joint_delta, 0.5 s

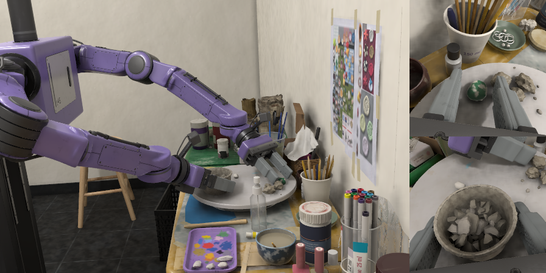R joints 78 68 69 115 -9 14 79, 539 -168 64, 67 56 -48, 64 -77 0, 88. L joints 89 -20 19 33 64 -19 92, 705 -147 62, 52 -66 -54, -78 -62 1, 40. Torso joints 629. Camera 544 -1257 503, -2 96 -28, 100 0 -8

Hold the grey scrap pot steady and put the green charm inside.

R499500501499500501500493 L495492484489493497521497
